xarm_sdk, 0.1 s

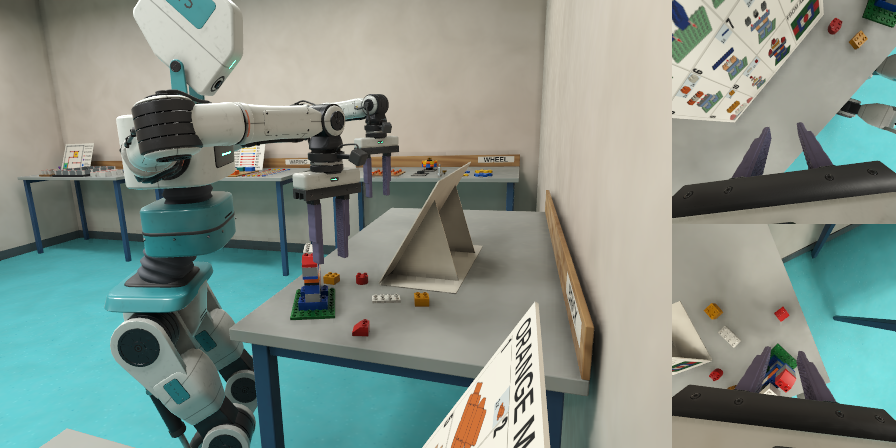R 407 -307 150, 0 0 -100, -81 -58 0, 48. L 550 200 188, 0 0 -100, -91 -41 0, 48. Base. Camera 424 -1183 411, 0 97 -22, 100 -1 -5
right.set_servo_cartesian([407.3, -307.2, 150.0, 179.9, 0.4, -54.4])
right.set_gripper_position(322)
left.set_servo_cartesian([550.3, 200.4, 187.6, -180.0, 0.1, -66.0])
left.set_gripper_position(322)
base.move(0.0, 0.0, 0.0)

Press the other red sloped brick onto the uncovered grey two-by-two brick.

right.set_servo_cartesian([424.1, -321.3, 124.8, 179.9, 0.0, -35.6])
left.set_servo_cartesian([550.6, 200.4, 188.0, -180.0, 0.1, -66.0])
base.move(0.1, 0.1, 0.0)
